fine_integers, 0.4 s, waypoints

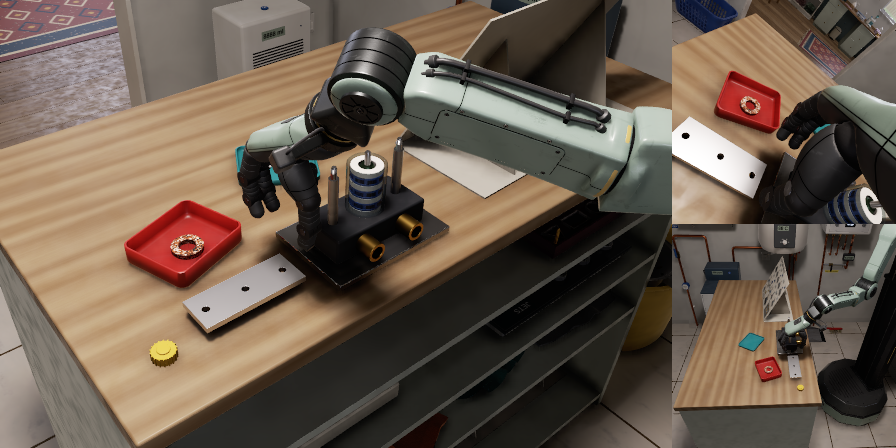R 646 163 98, -1 0 -100, 96 -26 0, 64, tips 19 15 149, 31 98 150, 8 98 150, -13 48 80. Camera 208 685 628, 45 -64 -62, -81 -58 2
64618,16324,9817,-24963,-19064,113,6441,1944,1462,14881,3101,9832,15011,798,9795,14984,-1324,4821,7966

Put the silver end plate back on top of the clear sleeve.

65901,22461,5677,-25016,-19128,-7,6461,1956,1482,14882,3098,9803,15012,794,9773,14987,-1325,4797,7912
